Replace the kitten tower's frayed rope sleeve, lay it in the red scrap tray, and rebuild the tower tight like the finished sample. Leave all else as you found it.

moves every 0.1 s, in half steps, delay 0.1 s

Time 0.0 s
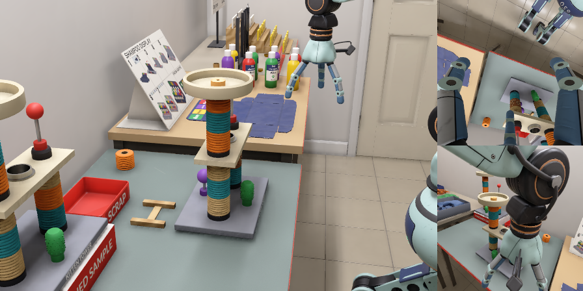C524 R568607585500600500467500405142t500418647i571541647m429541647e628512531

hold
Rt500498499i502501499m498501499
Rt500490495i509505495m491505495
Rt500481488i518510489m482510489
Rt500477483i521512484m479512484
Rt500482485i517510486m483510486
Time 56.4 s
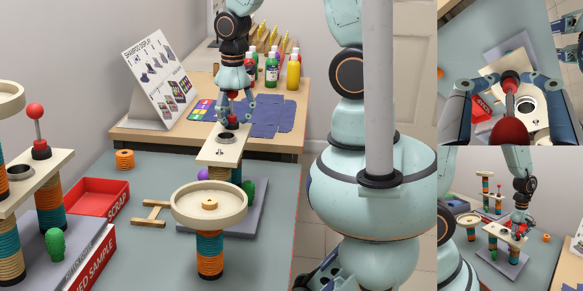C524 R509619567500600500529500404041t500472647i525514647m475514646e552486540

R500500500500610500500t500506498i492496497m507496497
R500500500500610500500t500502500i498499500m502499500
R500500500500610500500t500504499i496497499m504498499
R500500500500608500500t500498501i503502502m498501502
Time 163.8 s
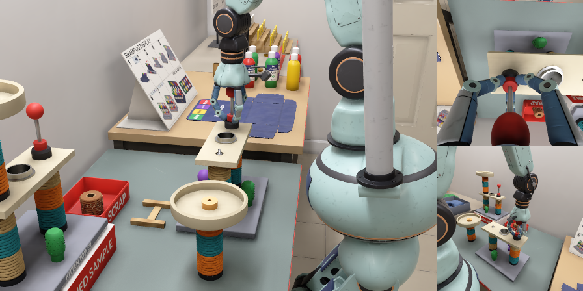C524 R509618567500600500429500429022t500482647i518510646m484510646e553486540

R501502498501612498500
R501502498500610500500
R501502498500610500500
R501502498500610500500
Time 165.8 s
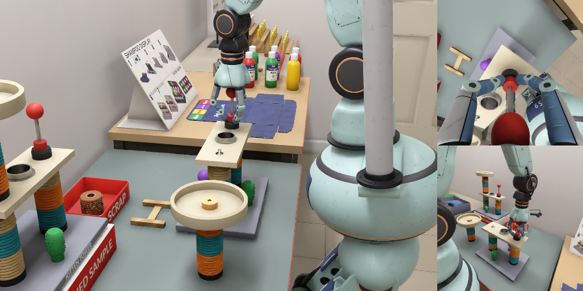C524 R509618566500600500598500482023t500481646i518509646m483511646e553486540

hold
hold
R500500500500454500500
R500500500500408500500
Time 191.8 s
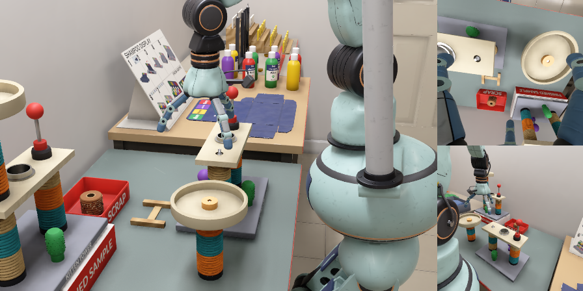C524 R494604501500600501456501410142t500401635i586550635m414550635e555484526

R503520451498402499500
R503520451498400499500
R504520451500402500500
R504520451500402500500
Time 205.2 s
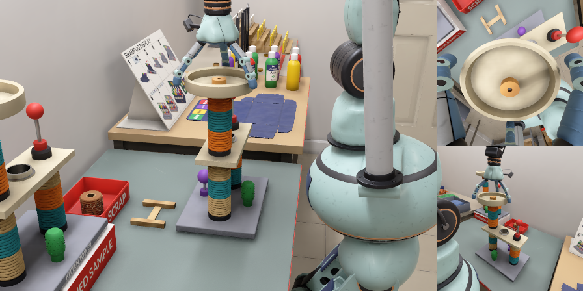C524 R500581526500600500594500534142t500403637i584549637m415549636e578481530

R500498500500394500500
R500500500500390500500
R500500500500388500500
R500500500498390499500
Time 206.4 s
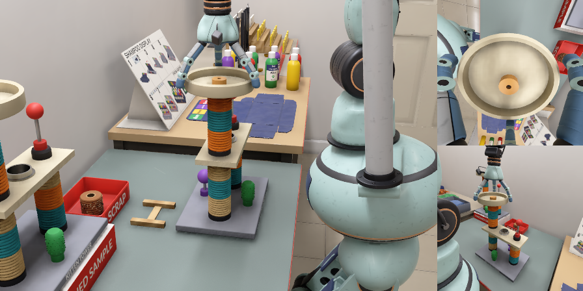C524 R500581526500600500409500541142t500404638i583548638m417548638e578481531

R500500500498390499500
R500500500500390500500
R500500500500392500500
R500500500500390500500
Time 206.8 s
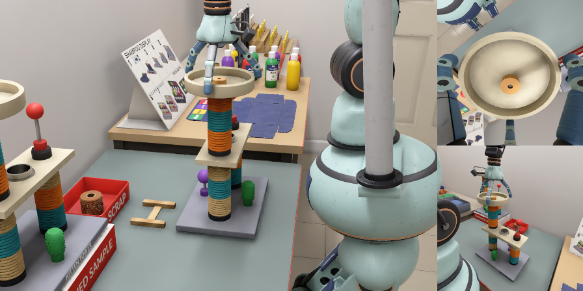C524 R500581526500600500408500461142t500404638i583548638m417548638e578481531

R500500500500390500500
R500500500498390499500
R500500500498390499500
R500500500500388500500
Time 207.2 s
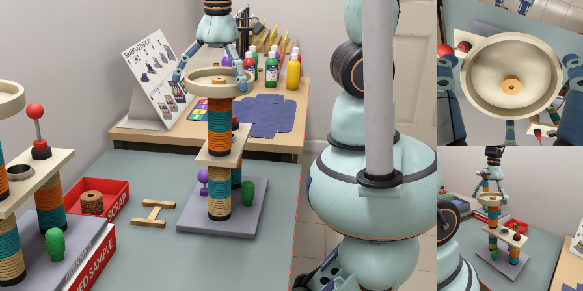C524 R500581525500600500465500406142t500404638i583548638m417548638e578481531

R500500500500390500500
R500500500500390500500
R500500500499390502500
R500500500499392502500
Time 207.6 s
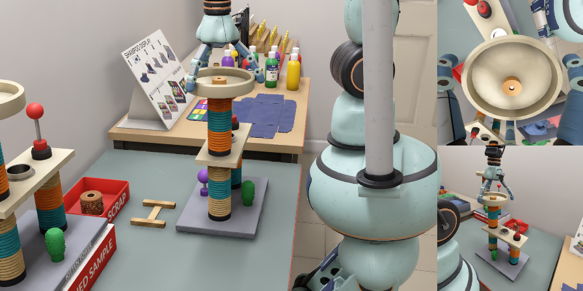C524 R500581526501600500546500411142t500404638i583548638m417548638e578481531

R500500500500392500500
R500500500500396500500
R500500500500436500500
R500500500500476500500
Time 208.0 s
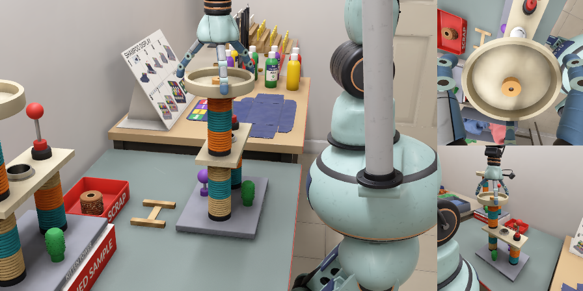C524 R500581525500600500596500471142t500404638i583548638m417548638e578481531

hold
R500500500t500507504i493496505m505497504
Rt500513508i488493508m510494508
Ri488493507m510494507
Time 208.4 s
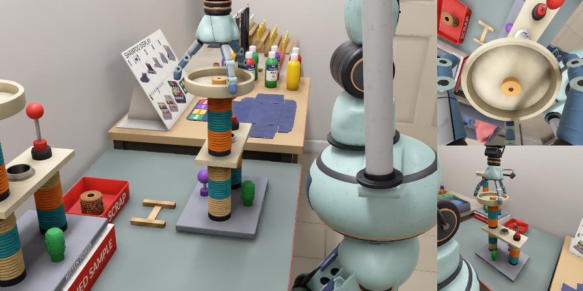C524 R500581525500600500598500481142t500406639i582547639m418548638e578481531

Rt500510505i499500501m511494506
Rt500504501i498499501m503499502
Rt500502500i489494505m511494505
Rt500507502i478488509m519488508
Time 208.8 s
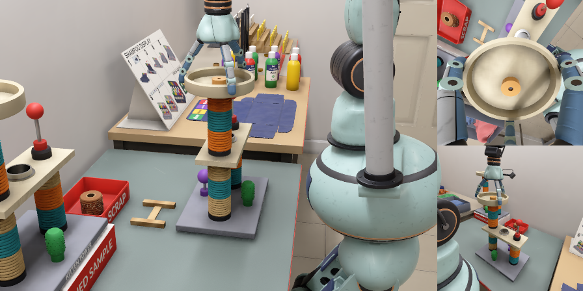C524 R500580525500600500598500481142t500416646i579545642m422545642e578481531

Rt500513503i471484509m527484509
R500502500500508500500t500513504i473486509
R498502499500546500500t500513504i474487508m526487508
R497502501500586500500i475488508
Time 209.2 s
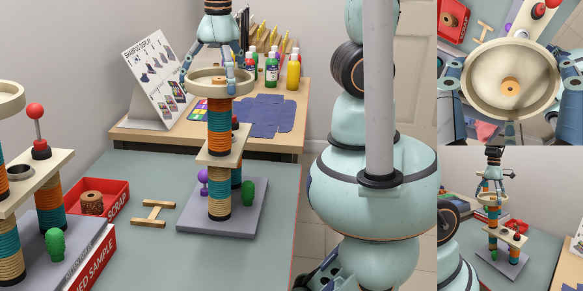C524 R501580525500600500598500479142t500417645i576542644m424543643e578481531

R497502501502608501500t500514504m525488508
R497502501502610501500
R498502499500610500500
R497502501500612500500
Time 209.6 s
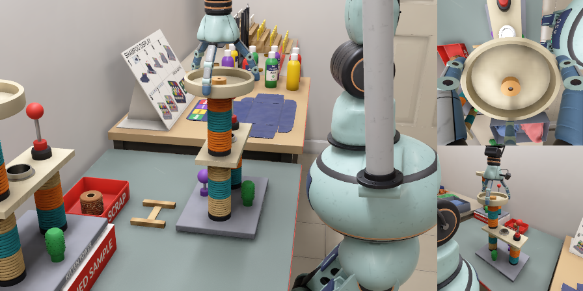C524 R501580526500600500560500420142t500417645i576543643m424543643e578481531

R496502500502612501500
R496502500503610499500
R496502500501612498500
R496502500500612500500
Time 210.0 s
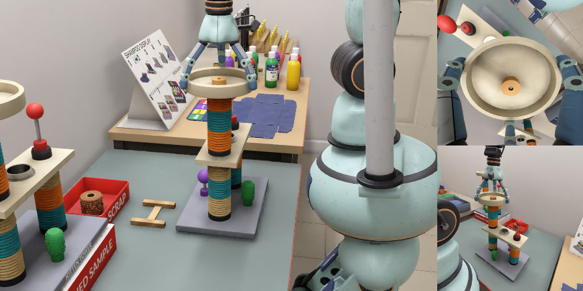C524 R501581525500600500483500402142t500417645i577542643m425543643e578481531

R495502502502610501500i473489508m522488507
R495502502503612499500
R495502502501610498500
R495502502501612498500
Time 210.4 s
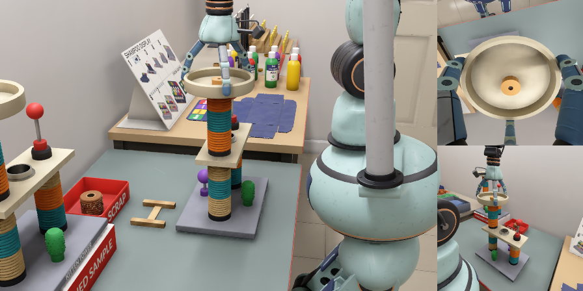C524 R501581525499600500416500446142t500416644i577542643m426543644e579481531

R497500503501610498500
R496500505501610498500
R496502505501612498500
R497502503501612498500t501515505i473490508m520490507
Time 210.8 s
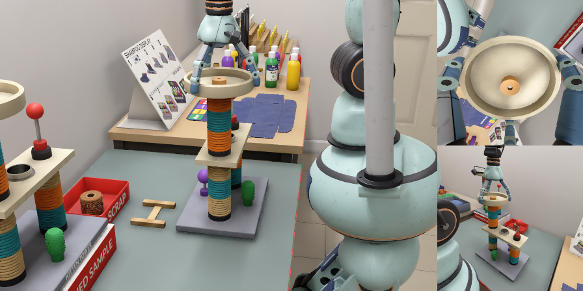C524 R501581525499600500403499525142t500416644i576541643m426542644e578481531

R498500504499614497500
R498500504499612497500t501516505
R498502504501610498500t501516505i474491508
R498502504500608500500t501516505
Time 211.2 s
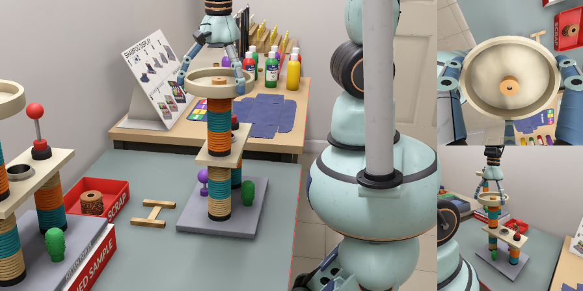C524 R500581525500600500453500588142t500415644i575541643m425541643e578481531

R498502504498612499500t501516505i475490508
R498502504498610499500t501517506i476490508
R498502504498612499500t501517506m523492508
R499502502498612499500t501513504i483492506m517494506
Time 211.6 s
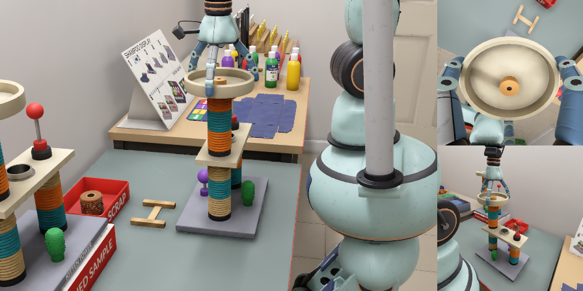C524 R500581525500600501532500595142t500415644i574542644m423541643e578481531

R499502502500612500500t500504501i494497503m506497503
R499502502500604500500t500498499i501500500m500499500
R499502502498566499500t500496497i503501498m498500498
R499500502498524499500t500494496i504501497m497502497
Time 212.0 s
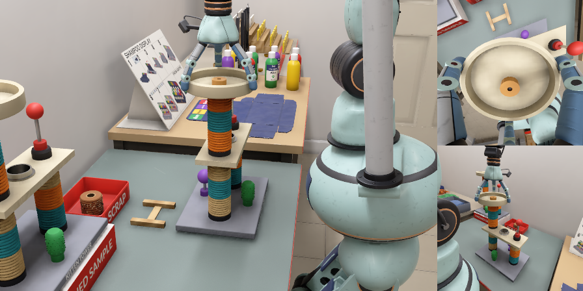C524 R500581525500600501591500542142t500415644i576543643m421542642e578481531

Rt500489493i507504494m495505495
Rt500492496i506504496m494506495
R500500500500494500500i503503498m497504498
R500500500500458500500m501501501
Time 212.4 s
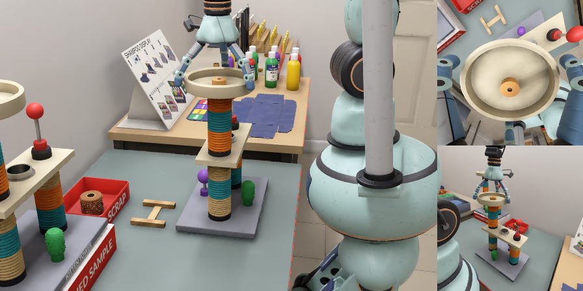C524 R500581526500600500595500532142t500405638i582546639m417546637e578481530

R501500498500416500500
R501500498500394500500
R500500500500390500500
R500500500500390500500
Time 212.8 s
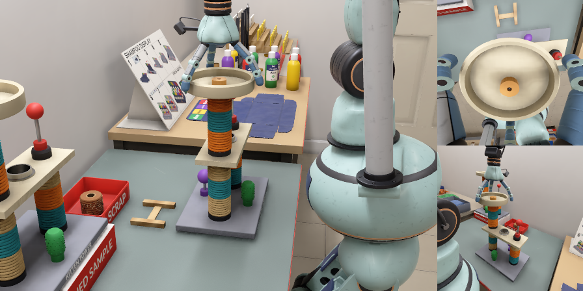C524 R500581525500600500566500575142t500404638i582548638m417548638e578481531

R500500500498390499500
R500500500498390499500
R499500502500392500500
R500500500500392500500
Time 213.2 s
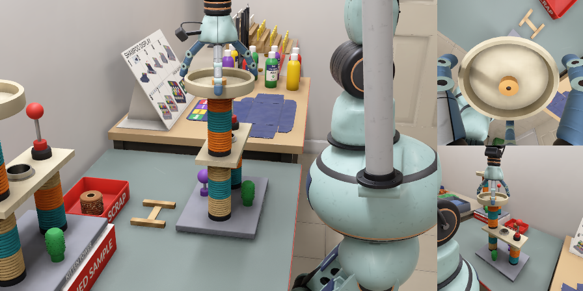C524 R500581525500600500489500599142t500404638i582548638m417547638e578481531

R500500500498390499500
R500500500498388499500
R500500500500390500500
R500500500500390500500
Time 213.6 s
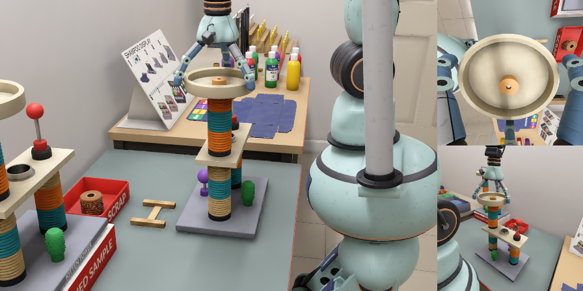C524 R500581525500600500420500560142t500404638i582548638m417547638e578481531

R500500500498390499500
R500500500498392499500
R500500500500390500500
R500500500500388500500
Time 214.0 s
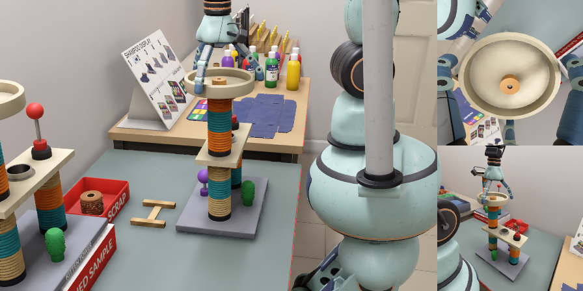C524 R500581525501600500401500483142t500404638i582548638m417547638e578481530

R500500500500390500500
R500500500500392500500
R500500500500390500500
R500500500498392499500
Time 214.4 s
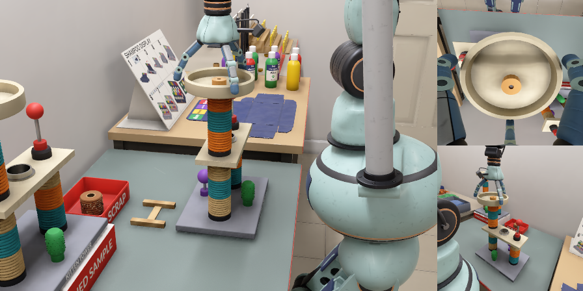C524 R500581525500600500446501416142t500404638i582548638m417547638e578481531

R500500500498390499500
R500500500500388500500
R500500500500390500500
R500500500500390500500
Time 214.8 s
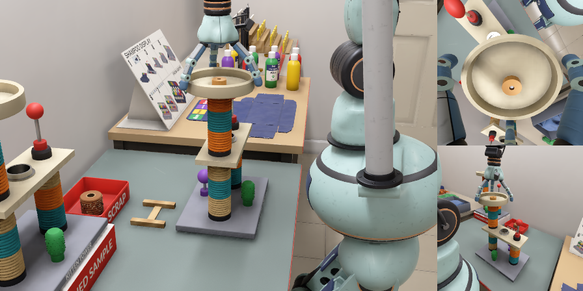C524 R500581525500600500525500403142t500404638i582548638m417547638e578481531

R500500500499390502500
R500500500497392501500
R500500500498394499500
R500500500500432500500
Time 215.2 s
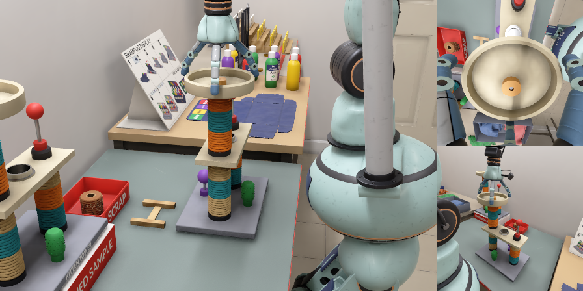C524 R500581525500600500588500453142t500404638i582548638m417547638e578481531

R500500500502474501500
hold
Rt500505503i496498503m504498503
Rt500512508i490494508m510494508
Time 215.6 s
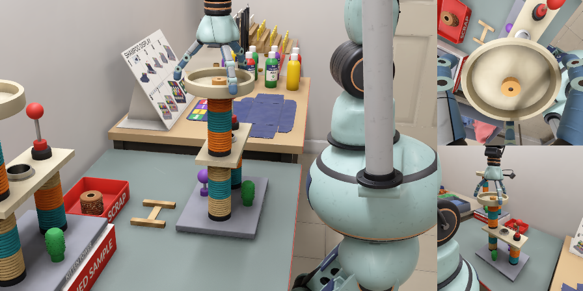C524 R500581525500600500598500482142t500404638i582548638m417547638e578481531

Ri490494507m510494507
Rt500510506i489494506m507496504
Rt500507502i499500500m500500499
Rt500502500i490495504m511494505
